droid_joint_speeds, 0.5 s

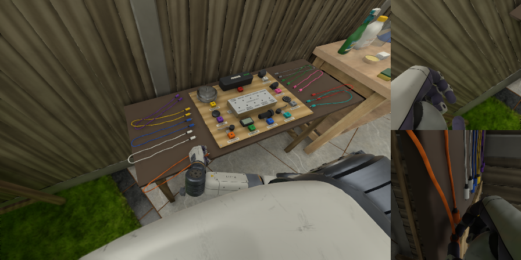R joints 6 28 -62 114 -40 -96 30, 388 -193 817, 18 -74 -65, 97 23 0, 1, tips 19 35 107, 18 58 108, 6 44 68, -10 40 60, -21 39 54. L joints -19 63 51 125 73 -92 12, 390 469 1137, 0 0 -100, -100 1 0, 10, tips 17 -29 107, 18 -65 108, 6 -43 74, -10 -40 66, -21 -40 59. Torso joints 773. Base. Head -22 55. Camera 117 -27 1474, 53 -22 -82, -38 -93 0

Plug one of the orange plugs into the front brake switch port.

[0.01, 0.01, 0.02, 0.10, 0.01, -0.06, -0.08, 1.00, -0.004, -0.019, 0.017, -0.003, 0.018, 0.016, 0.000, 0.001, -0.008, 0.000, 0.002, -0.003, -0.001, 0.003, -0.005, 0.00, 0.00, 0.00, 0.00, 0.00, 0.00, 0.00, 0.90, 0.000, 0.000, 0.000, 0.000, 0.000, 0.000, 0.000, 0.000, 0.000, 0.000, 0.000, 0.000, 0.000, 0.000, 0.000, 0.000, 0.000, 0.000, 0.000, 0.00, 0.00]
